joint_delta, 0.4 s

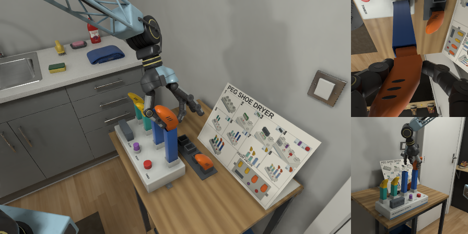R joints 19 16 -7 112 -26 63 47, 500 -330 290, -31 -32 -90, 55 -83 11, 34, tips 0 -31 175, 30 96 176, 0 26 179, -30 95 176. Torso joints 479. Base. Camera -33 -448 753, 75 15 -64, 17 -99 -3

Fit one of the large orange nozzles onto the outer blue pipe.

R466509494516445499568485t500541480i500500500m500439459r500500500 B500500500
